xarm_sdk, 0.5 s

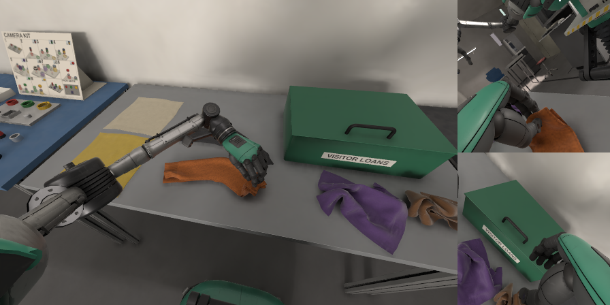R 427 -374 283, 0 0 -100, 98 21 0, 47, tips 15 16 124, 21 78 125, 4 78 125, -13 78 122, -27 80 109. L 418 17 58, -30 -41 -86, 51 69 -51, 1, tips 16 -43 121, 21 -60 125, 4 -59 125, -12 -56 122, -28 -57 109. Base. Head 12 40. Camera 144 17 478, 65 15 -74, 20 -98 -3
right.set_servo_cartesian([426.8, -373.7, 283.1, 179.9, 0.0, 102.4])
right.set_gripper_position(413)
right.move_thumb(14.5, 16.1, 124.5)
right.move_index(21.0, 77.8, 125.4)
right.move_middle(4.2, 77.7, 124.9)
right.move_ring(-13.0, 77.9, 121.9)
right.move_little(-27.4, 79.9, 109.5)
left.set_servo_cartesian([417.7, 17.4, 58.2, -149.4, 0.3, 143.8])
left.set_gripper_position(12)
left.move_thumb(16.4, -43.0, 121.0)
left.move_index(20.8, -60.4, 125.2)
left.move_middle(4.4, -58.5, 124.7)
left.move_ring(-12.5, -55.5, 122.1)
left.move_little(-27.9, -56.7, 109.2)
base.move(0.0, 0.0, 0.0)
head.move(11.5, 40.1)

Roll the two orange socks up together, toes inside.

right.set_gripper_position(414)
right.move_thumb(14.6, 15.9, 124.5)
right.move_middle(4.2, 77.8, 124.9)
right.move_ring(-12.9, 78.0, 121.9)
right.move_little(-27.4, 80.0, 109.5)
left.set_servo_cartesian([432.3, 37.1, 47.3, -139.8, -0.2, 143.9])
left.set_gripper_position(0)
left.move_thumb(17.3, -52.3, 117.2)
left.move_index(20.1, -51.1, 121.6)
left.move_middle(4.5, -54.7, 122.9)
left.move_ring(-12.5, -54.5, 122.1)
left.move_little(-27.8, -56.6, 109.2)
